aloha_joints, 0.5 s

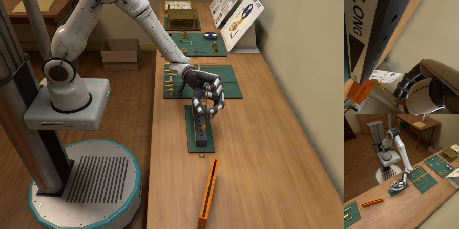R joints -10 30 116 -133 97 28, 610 -192 146, -17 -99 1, 98 -17 -2, 0, tips 21 57 176, 33 77 177, 9 77 178, -14 61 79, -31 59 72. Torso joints 430. Base. Camera 497 -870 743, 0 74 -67, 100 1 1
[-0.178, 0.531, 2.032, -2.329, 1.687, 0.482, 0.00, 0.021, 0.057, 0.176, 0.033, 0.077, 0.177, 0.009, 0.077, 0.178, -0.014, 0.061, 0.079, -0.031, 0.059, 0.072, 0.430, 0.000, 0.000, 0.000]

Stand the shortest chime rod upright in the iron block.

[-0.179, 0.556, 2.038, -2.343, 1.705, 0.489, 0.00, 0.023, 0.069, 0.172, 0.032, 0.071, 0.175, 0.008, 0.070, 0.175, -0.015, 0.062, 0.079, -0.030, 0.059, 0.072, 0.430, 0.000, 0.000, 0.000]
